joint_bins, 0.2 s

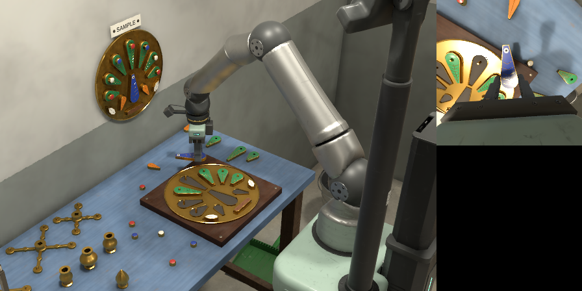R joints 10 42 -1 95 0 43 -46, 586 -104 75, 0 0 -100, 57 -82 0, 38. Torso joints 485. Camera -382 1093 1124, 50 -67 -55, -80 -60 0

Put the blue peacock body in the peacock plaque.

116 107 120 170 136 106 162 0 128
